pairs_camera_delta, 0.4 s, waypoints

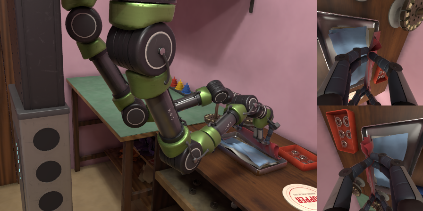R 441 139 1251, 32 79 52, -81 51 -28, 0, tips 0 -2 144, 12 8 146, -12 10 146. L 365 86 1377, 32 80 52, 82 -51 28, 0, tips 0 5 145, 12 -10 146, -12 -11 147. Base. Camera 1445, 6 -94 -35

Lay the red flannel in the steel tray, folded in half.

R: position x=-21 y=+15 z=-7 rotation rx=-0.6 ry=-0.6 rz=+1.3 thumb thumb_x=+0 thumb_y=+18 thumb_z=-11 index index_x=+0 index_y=-15 index_z=-7 middle middle_x=+0 middle_y=-14 middle_z=-6 | L: position x=-22 y=+16 z=-7 rotation rx=-0.7 ry=-0.6 rz=+1.3 thumb thumb_x=+0 thumb_y=-20 thumb_z=-11 index index_x=+0 index_y=+16 index_z=-6 middle middle_x=+0 middle_y=+19 middle_z=-8 | base forward=+0 left=+0 turn_left=+0.0
